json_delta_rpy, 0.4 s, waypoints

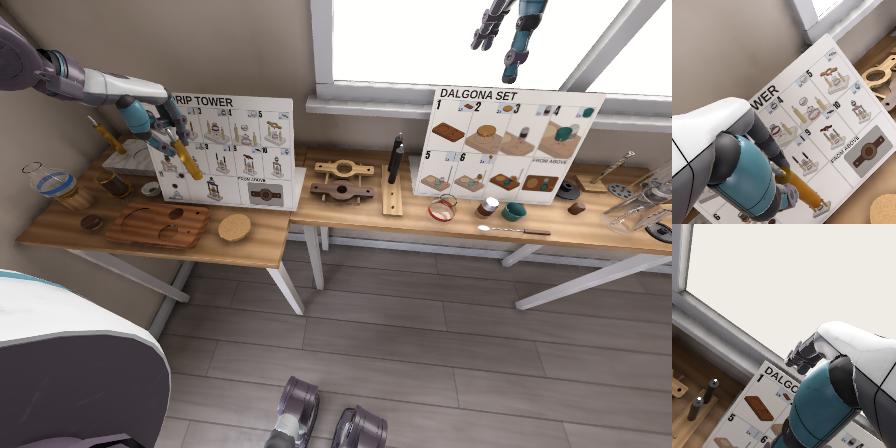R 781 -78 383, -1 1 -100, 94 34 0, 119, tips 21 -14 152, 30 130 154, 6 130 155. L 492 515 235, 1 -1 -100, -100 0 -1, 6, tips 22 -40 153, 24 -77 154, 9 -55 79. Base. Camera 220 25 555, 52 19 -83, 35 -94 0

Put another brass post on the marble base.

{"right": {"position": {"x": -0.1, "y": -0.1, "z": 0.0}, "thumb": {"thumb_x": -0.1, "thumb_y": 0.1, "thumb_z": 0.0}, "index": {"index_x": 0.1, "index_y": 0.0, "index_z": 0.0}, "middle": {"middle_x": -0.1, "middle_y": 0.0, "middle_z": 0.0}}, "left": {"position": {"x": -40.9, "y": 140.9, "z": 7.6}, "rotation": {"roll": 0.2, "pitch": 0.7, "yaw": 14.3}, "grip": 0.00, "thumb": {"thumb_x": 2.5, "thumb_y": -17.5, "thumb_z": -5.1}, "index": {"index_x": 2.3, "index_y": 16.2, "index_z": -5.2}, "middle": {"middle_x": 0.0, "middle_y": 0.0, "middle_z": -0.1}}, "base": {"forward": 0.1, "left": 0.0, "turn_left": 0.0}}
